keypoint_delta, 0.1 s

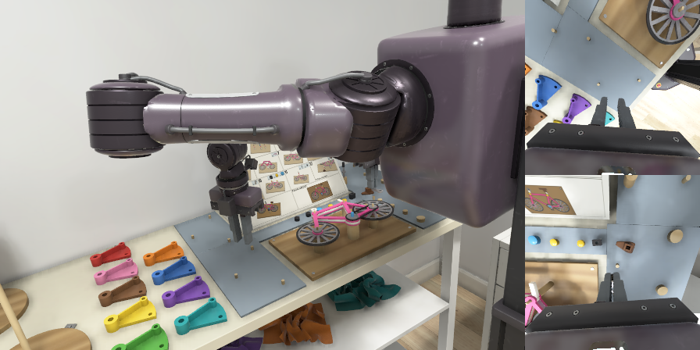R 275 510 1089, 0 100 0, 81 0 58, 4. L -103 446 753, 0 100 0, 85 0 -52, 19. Base. Camera 1376, -5 37 93, 99 13 0

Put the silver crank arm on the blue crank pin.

R493488482507499497493499500 L500500499 B500500500
